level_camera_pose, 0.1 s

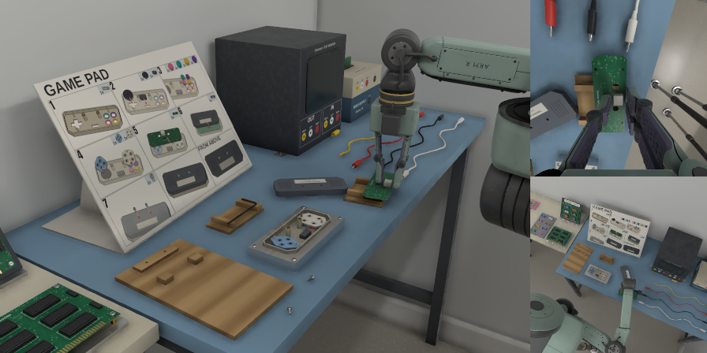R 248 444 1008, 1 100 0, 93 -1 -38, 23. Base. Camera 487, 0 41 91, 100 0 0
R562611502501600500593499462023 B500500500

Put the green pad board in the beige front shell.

R562612502500600500593500462023
